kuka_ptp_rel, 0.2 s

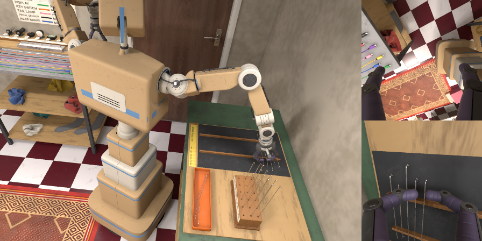R joints 138 57 123 89 14 8 0, 162 -748 43, 11 -27 -96, -38 88 -29, 10, tips 0 -14 130, 0 13 130. L joints -24 133 19 101 -69 35 -146, 348 467 245, 0 0 -100, -1 -100 0, 126, tips 0 75 146, 0 -74 147. Torso joints 541. Base. Camera -798 -649 1030, 68 28 -68, 46 -88 9

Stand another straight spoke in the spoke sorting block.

R: PTP_REL {A1 -0.26, A2 0.15, A3 0.33, A4 -0.17, A5 -0.11, A6 -0.04, A7 0.02}
R: GRIP(10.1)
